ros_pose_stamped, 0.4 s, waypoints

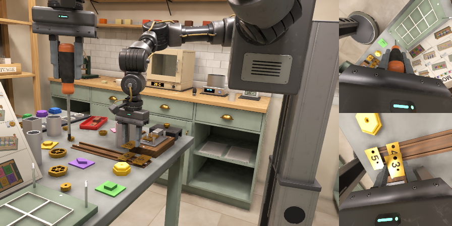R 441 59 61, 1 0 -100, 98 -20 1, 41. L 460 401 328, 0 0 -100, 93 37 0, 29. Base. Camera 149 869 388, 19 -95 -24, -97 -21 7
right_pose: {position: {x: 0.4414, y: 0.0595, z: 0.0611}, orientation: {x: 0.775, y: 0.632, z: 0.003, w: 0.001}}
right_gripper: {position: 0.0413}
left_pose: {position: {x: 0.4604, y: 0.4009, z: 0.3280}, orientation: {x: -0.563, y: -0.827, z: 0.000, w: 0.001}}
left_gripper: {position: 0.0288}
base: {forward: 0.0000, left: 0.0000, turn_left: 0.000}

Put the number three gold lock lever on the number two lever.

right_pose: {position: {x: 0.4099, y: -0.0305, z: 0.0914}, orientation: {x: 0.775, y: 0.633, z: 0.002, w: -0.001}}
right_gripper: {position: 0.0315}
left_pose: {position: {x: 0.4601, y: 0.3999, z: 0.3288}, orientation: {x: -0.564, y: -0.826, z: -0.001, w: 0.000}}
left_gripper: {position: 0.0002}
base: {forward: -0.0001, left: 0.0000, turn_left: 0.000}
